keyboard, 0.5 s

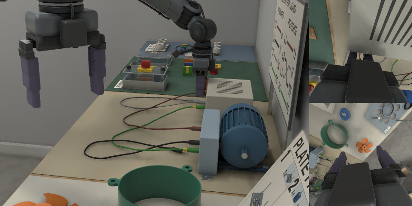R -132 209 608, 0 100 0, -81 0 -58, 94. L 161 456 1344, 0 100 0, -16 0 -99, 23. Base. Camera 513, 0 35 94, 100 -1 0

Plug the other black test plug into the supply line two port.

L> a11 r32 s35 e2
